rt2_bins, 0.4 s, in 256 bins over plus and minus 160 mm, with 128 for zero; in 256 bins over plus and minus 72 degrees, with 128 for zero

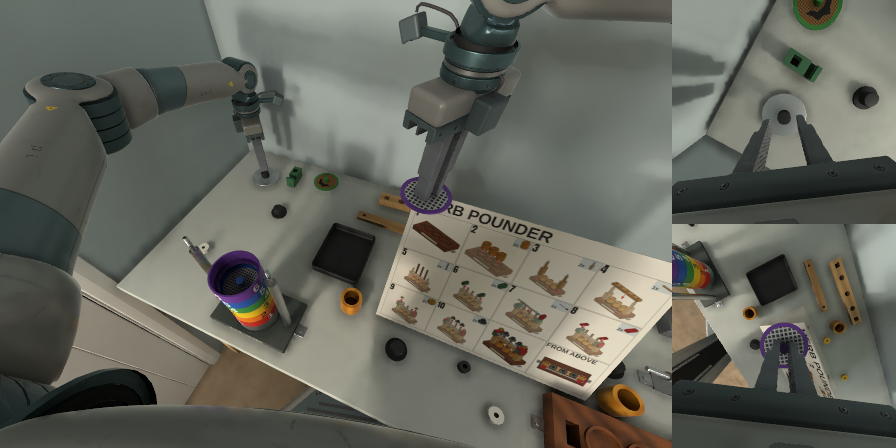R 452 -89 322, 0 0 -100, 67 -74 0, 14. L 767 336 68, 0 0 -100, -89 -45 0, 42. Base. Head 8 52. Camera 130 11 622, 61 9 -79, 14 -99 0

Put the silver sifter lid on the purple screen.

0 128 128 128 128 128 128 237 128 128 102 128 128 128 171 128 128 128 128 128
